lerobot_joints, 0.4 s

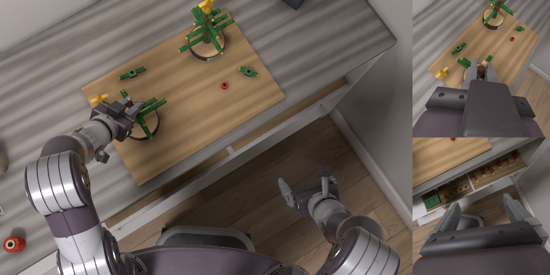R joints 30 -10 45 136 119 31 13, 332 -228 971, 56 21 -80, 35 -94 0, 94. L joints 19 21 16 125 -61 -36 21, 488 212 997, 65 -32 -69, -45 -89 0, 21. Torso joints 722. Base. Camera 148 8 2163, 22 1 -97, 7 -100 1
{"right_j1.pos": 30.1, "right_j2.pos": -10.0, "right_j3.pos": 45.0, "right_j4.pos": 135.9, "right_j5.pos": 118.5, "right_j6.pos": 31.5, "right_j7.pos": 13.1, "right_grip.pos": 100, "left_j1.pos": 18.7, "left_j2.pos": 21.5, "left_j3.pos": 16.2, "left_j4.pos": 124.6, "left_j5.pos": -61.5, "left_j6.pos": -36.0, "left_j7.pos": 21.5, "left_grip.pos": 22, "t1.pos": 722.5, "forward.pos": 0.0, "left.pos": 0.0, "turn_left.pos": 0.0}

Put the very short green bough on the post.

{"right_j1.pos": 30.1, "right_j2.pos": -10.0, "right_j3.pos": 45.0, "right_j4.pos": 135.9, "right_j5.pos": 118.5, "right_j6.pos": 31.5, "right_j7.pos": 13.2, "right_grip.pos": 100, "left_j1.pos": 18.7, "left_j2.pos": 21.4, "left_j3.pos": 16.2, "left_j4.pos": 124.7, "left_j5.pos": -61.5, "left_j6.pos": -36.0, "left_j7.pos": 21.5, "left_grip.pos": 40, "t1.pos": 722.4, "forward.pos": 0.0, "left.pos": -0.1, "turn_left.pos": 0.0}
